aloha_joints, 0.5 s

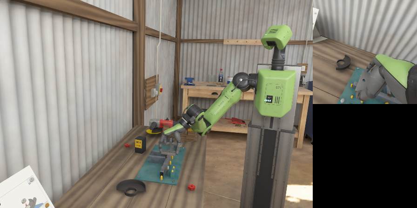R joints 18 33 110 -101 79, 534 -401 939, 32 6 -95, 25 -97 2, 42, tips 16 8 124, 15 85 125, 6 45 62, -10 44 55. Torso joints 697. Base. Camera 1551 66 1405, -86 -46 -21, -47 88 2
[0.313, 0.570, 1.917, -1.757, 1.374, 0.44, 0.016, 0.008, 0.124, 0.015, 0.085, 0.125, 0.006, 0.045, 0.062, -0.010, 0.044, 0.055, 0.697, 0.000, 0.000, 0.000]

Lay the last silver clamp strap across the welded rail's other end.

[0.248, 0.558, 1.869, -1.636, 1.400, 0.28, 0.016, 0.028, 0.122, 0.017, 0.065, 0.123, 0.006, 0.045, 0.062, -0.010, 0.043, 0.056, 0.697, 0.000, 0.000, 0.000]
